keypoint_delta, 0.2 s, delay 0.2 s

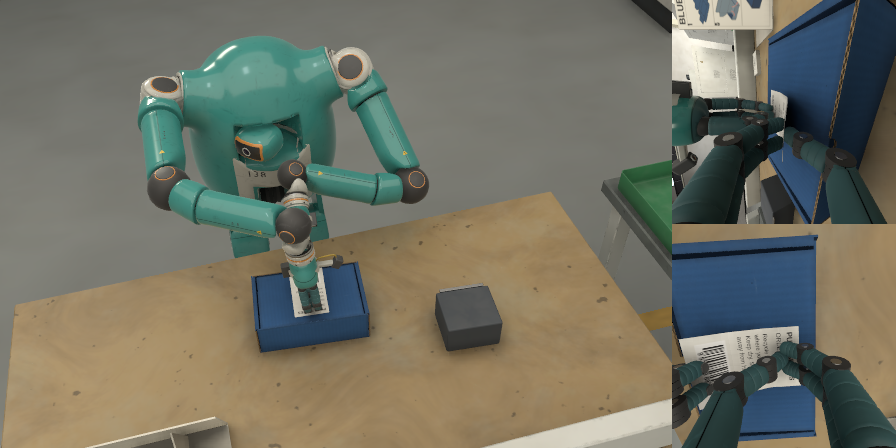R -119 1233 1041, 8 100 -1, 13 -2 -99, 0, tips 0 -4 144, 12 4 146, -12 5 145. L -138 1220 1129, 11 47 -87, -7 88 47, 0, tips 0 6 145, 12 -6 146, -12 -7 146. Base. Camera 2180, -4 69 72, 100 5 0

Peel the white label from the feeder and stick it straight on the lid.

R499509500501500502501500502t500521488i500483491m500485493 L500501500500505502501497498t500504500i500495500m500495500 B500500500
